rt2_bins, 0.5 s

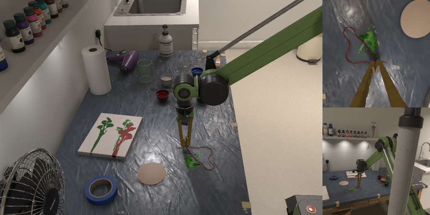R 890 28 35, -1 4 -100, 97 25 0, 0. Camera 863 920 881, 10 -79 -60, -99 -9 -5

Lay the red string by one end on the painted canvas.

0 129 114 121 128 128 124 255
